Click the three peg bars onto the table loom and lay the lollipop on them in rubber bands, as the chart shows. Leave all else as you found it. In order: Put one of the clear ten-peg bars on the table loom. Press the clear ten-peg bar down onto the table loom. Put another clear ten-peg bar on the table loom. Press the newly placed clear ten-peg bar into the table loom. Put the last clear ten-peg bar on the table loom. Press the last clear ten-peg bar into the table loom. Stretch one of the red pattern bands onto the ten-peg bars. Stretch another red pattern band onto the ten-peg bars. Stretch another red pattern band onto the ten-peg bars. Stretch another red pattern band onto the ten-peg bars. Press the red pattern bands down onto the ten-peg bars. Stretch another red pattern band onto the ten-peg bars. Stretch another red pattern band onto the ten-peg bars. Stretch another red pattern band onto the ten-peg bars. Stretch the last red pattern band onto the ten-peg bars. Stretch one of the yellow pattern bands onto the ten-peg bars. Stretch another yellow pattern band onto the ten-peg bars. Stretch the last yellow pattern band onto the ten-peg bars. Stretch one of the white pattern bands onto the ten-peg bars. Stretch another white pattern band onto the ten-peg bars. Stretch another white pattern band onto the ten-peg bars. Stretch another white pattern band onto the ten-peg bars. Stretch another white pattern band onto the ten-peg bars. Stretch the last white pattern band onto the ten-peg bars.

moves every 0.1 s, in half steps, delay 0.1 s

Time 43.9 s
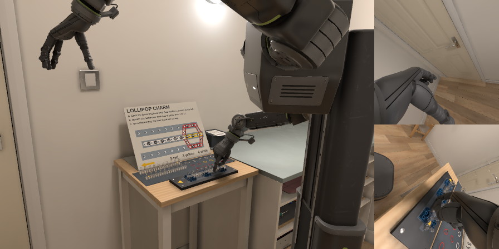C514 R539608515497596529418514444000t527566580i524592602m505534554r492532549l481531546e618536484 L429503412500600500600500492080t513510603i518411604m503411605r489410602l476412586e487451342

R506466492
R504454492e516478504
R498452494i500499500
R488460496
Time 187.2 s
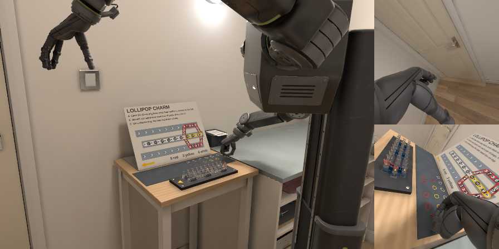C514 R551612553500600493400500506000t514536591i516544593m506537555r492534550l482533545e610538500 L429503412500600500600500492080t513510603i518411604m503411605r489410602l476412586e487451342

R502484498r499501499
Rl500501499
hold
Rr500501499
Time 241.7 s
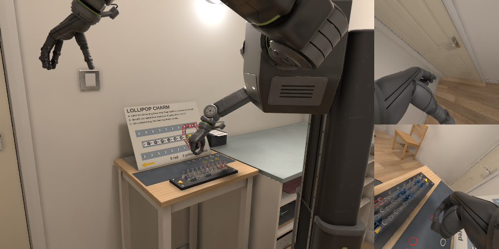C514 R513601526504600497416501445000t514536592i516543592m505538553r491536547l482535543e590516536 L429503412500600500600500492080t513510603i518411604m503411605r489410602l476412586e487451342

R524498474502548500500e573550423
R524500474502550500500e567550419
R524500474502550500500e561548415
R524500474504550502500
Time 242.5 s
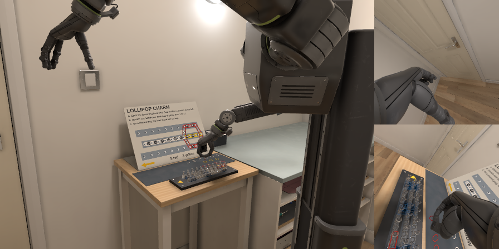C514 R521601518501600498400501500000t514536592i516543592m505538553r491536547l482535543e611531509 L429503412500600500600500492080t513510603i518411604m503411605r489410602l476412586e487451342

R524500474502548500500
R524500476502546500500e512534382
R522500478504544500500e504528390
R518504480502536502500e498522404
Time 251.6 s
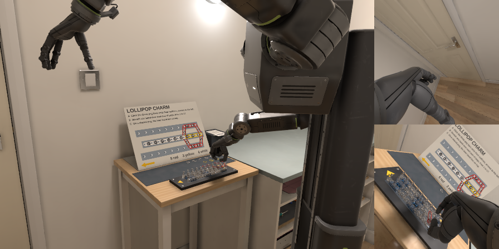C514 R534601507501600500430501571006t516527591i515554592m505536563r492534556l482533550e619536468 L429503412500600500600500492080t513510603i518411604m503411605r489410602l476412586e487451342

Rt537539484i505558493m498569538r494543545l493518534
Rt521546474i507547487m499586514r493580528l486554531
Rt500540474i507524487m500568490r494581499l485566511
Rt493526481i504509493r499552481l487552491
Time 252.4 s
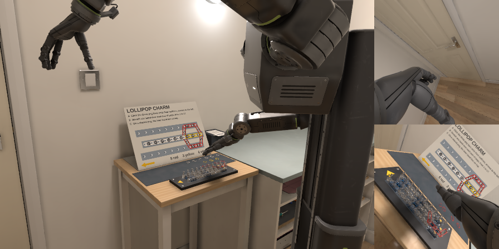C514 R534601507501600500430501571017t551584565i523614588m503614598r485617587l465599575e619536468 L429503412500600500600500492080t513510603i518411604m503411605r489410602l476412586e487451342

Rt479484513m501432454r506420463l516433480
Rt482489506i501489506r505449451l513449464
Rt490494502i500493503r502486464l508480463
Rt496498499m500500494l503498484
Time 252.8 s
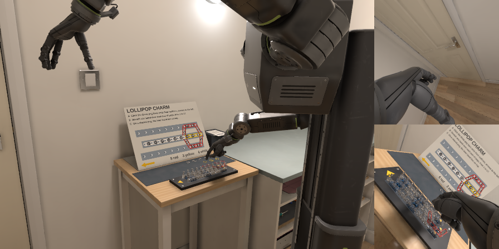C514 R534601507501600500430501571000t531569579i524596600m505533563r492531564l479532564e619536467 L429503412500600500600500492080t513510603i518411604m503411605r489410602l476412586e487451342

Rt499498500m500501495r500501495l501500495
R502500502500498500500r500501496l500501497
R504500504500494500500
R508500508500486500500
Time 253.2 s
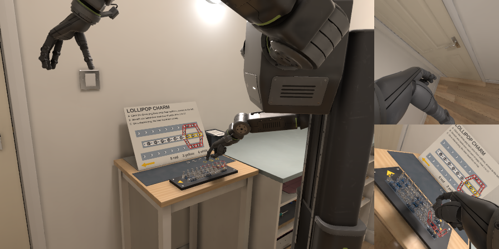C514 R534601507501600500430501571000t527566579i524592602m505534554r492531550l481531547e619536468 L429503412500600500600500492080t513510603i518411604m503411605r489410602l476412586e487451342

R514498512500474498500
R518498518500464496500
R520498522500458496500
R522500524500454496500e518442604
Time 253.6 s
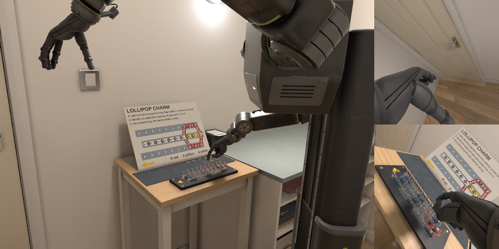C514 R536601509502600500420502560000t527565579i524592602m505534554r492531549l481532546e622532476 L429503412500600500600500492080t513510603i518411604m503411605r489410602l476412586e487451342

R522500524498454496500e513452574
R522500522498452494500e509472536
R522498522498452496500e504488508
R522498522500452496500e502494502
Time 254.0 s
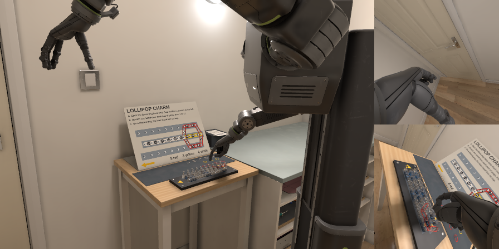C514 R539601513505600500407505536000t527565579i524592602m505534554r492531549l481532546e625524489 L429503412500600500600500492080t513510603i518411604m503411605r489410602l476412586e487451342

R522498522500452496500e500496506
R522500524500452496500e498496514
R522500524500452496500e496496520
R522500524500452496500e494496524
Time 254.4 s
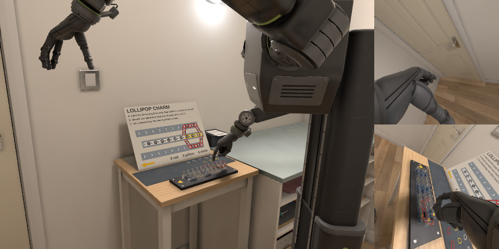C514 R543601517508600502401507509000t527565579i524592602m505534554r492531549l481532546e625523490 L429503412500600500600500492080t513510603i518411604m503411605r489410602l476412586e487451342

R522498522500452496500e494494528
R522498522500452496500e493494532
R522498522500452496500e491494534
R522498522500452494500e489496534
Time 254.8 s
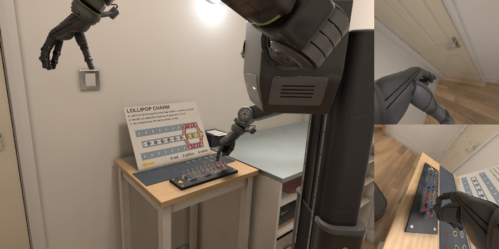C514 R546601520509600504402509485000t527565579i524592602m505534554r492531549l481532546e624522495 L429503412500600500600500492080t513510603i518411604m503411605r489410602l476412586e487451342

R522498522498452494500e486502528
R520498520498456496500e486510520
R518500518498460496500e486518510
R514502514500468496500e486522504
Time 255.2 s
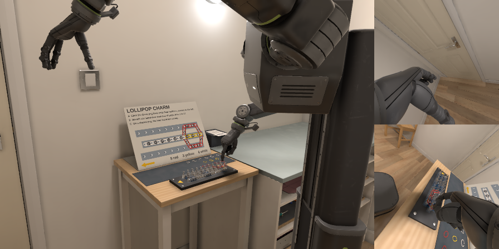C514 R550601524510599506411512456000t527565579i524592602m505534554r492531549l481532546e622522499 L429503412500600500600500492080t513510603i518411604m503411605r489410602l476412586e487451342

R512506510500476496500e488522500
R510510508500484498500e488522496
R506514504e490524490
R504518500e490526486
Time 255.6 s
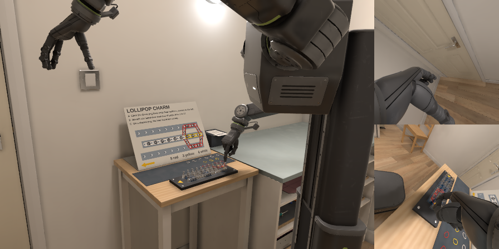C514 R552602526511599507418513444000t527565579i524592602m505534554r492531549l481532546e620526500 L429503412500600500600500492080t513510603i518411604m503411605r489410602l476412586e487451342

R502520498e490526482
R502518496e490526482
R502516498e490526482
R502512498e492522484
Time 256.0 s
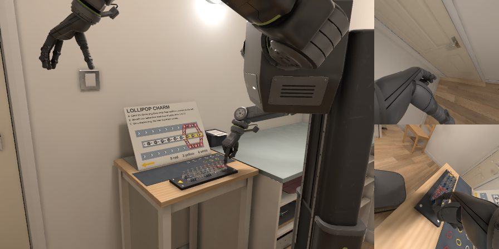C514 R552605526511599507418513444000t527565579i524592602m505534554r492531549l481532546e618530497 L429503412500600500600500492080t513510603i518411604m503411605r489410602l476412586e487451342

hold
hold
hold
R502494498
R502484498i500501500
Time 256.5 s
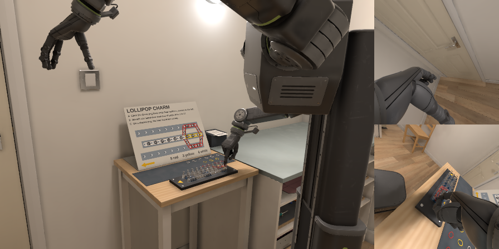C514 R552607526511599507418513444000t527565579i524592602m505534554r492531549l481532546e617533495 L429503412500600500600500492080t513510603i518411604m503411605r489410602l476412586e487452342

R500474498
R498468498
R492470494i500499500
R484480486i500499500
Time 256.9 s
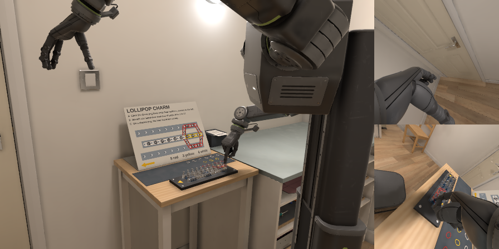C514 R552603526511599507418513444000t527565579i524593602m505534554r492531549l481532546e618531495 L429503412500600500600500492080t513510603i518411604m503411605r489410602l476412586e487452342

R470490474
R455496465
R451500463
R457500467
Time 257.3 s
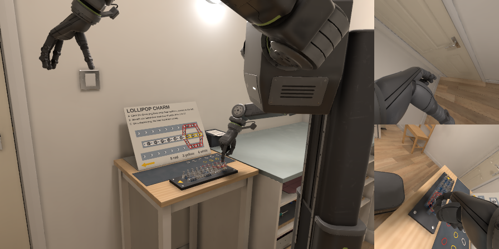C514 R547601523511599507418514444000t527565579i524592602m505534554r492531549l481532546e618532496 L429503412500600500600500492080t513510603i518411604m503411605r489410602l476412586e487452342

R470504476
R484512484
R494518492
R498520496
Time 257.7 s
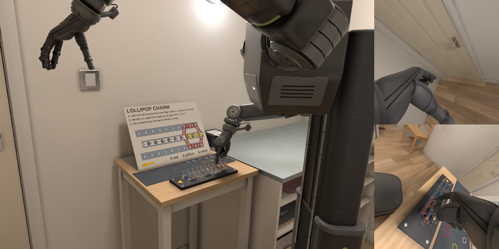C514 R541602519511599507418514444000t527565579i524592602m505534554r492531549l481532546e615535496 L429503412500600500600500492080t513510603i518411604m503411605r489410602l476412586e487451342

R500518498
R502516498
R502516498
R502516498
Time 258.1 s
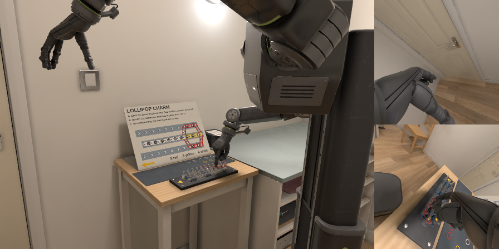C514 R541605518511599507418513444000t527565579i524592602m505534554r492531549l481532546e614536496 L429503412500600500600500492080t513510603i518411604m503411605r489410602l476412586e487451342

R502514498
hold
hold
hold
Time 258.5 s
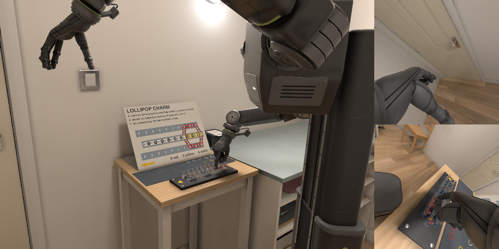C514 R541607518511599507418513444000t527565579i524592602m505534554r492531549l481532546e614537496 L429503412500600500600500492080t513510603i518411604m503411605r489410602l476412586e487451342

R502494500
R502484500
R502470500
R502458500
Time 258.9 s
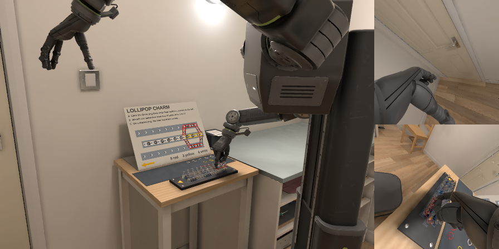C514 R541606518511599507418513444000t527565579i524592602m505534554r492531549l481532546e614537496 L429503412500600500600500492080t513510603i518411604m503411605r489410602l476412586e487452342

R502458498
hold
hold
hold
